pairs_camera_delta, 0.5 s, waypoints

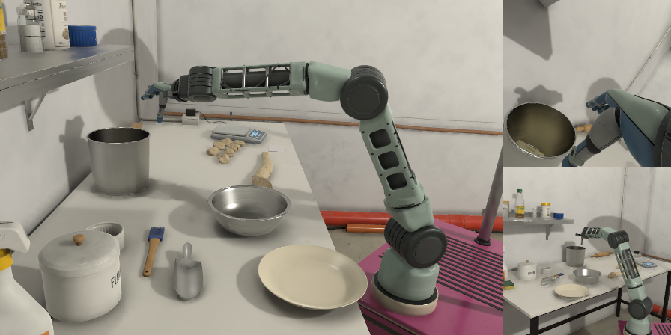R -297 -179 1227, -55 65 52, -53 -75 38, 81, tips 12 -11 103, 18 85 105, 4 90 105, -11 90 102, -24 88 86. Camera 1392, 5 -94 -34

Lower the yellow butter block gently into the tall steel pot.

done
